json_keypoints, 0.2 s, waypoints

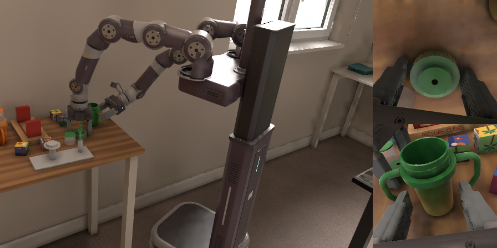R 498 257 44, 29 87 -40, 95 -32 0, 64. L 469 388 14, 0 0 -100, -63 -78 0, 71. Base. Camera -596 1341 804, 45 -77 -45, -83 -55 12
{"right": {"points": [462.8, 152.8, 92.1, 458.0, 270.5, 44.3, 537.6, 243.7, 44.2]}, "left": {"points": [468.7, 387.4, 134.2, 440.2, 352.2, 14.1, 497.1, 423.1, 14.3]}, "base": [0.0, 0.0, 0.000]}

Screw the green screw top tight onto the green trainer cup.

{"right": {"points": [469.3, 173.7, 90.5, 465.1, 291.4, 42.7, 544.7, 264.4, 43.0]}, "left": {"points": [467.8, 386.8, 135.1, 439.5, 351.8, 15.0, 496.4, 422.6, 15.3]}, "base": [0.2, 0.0, 0.000]}
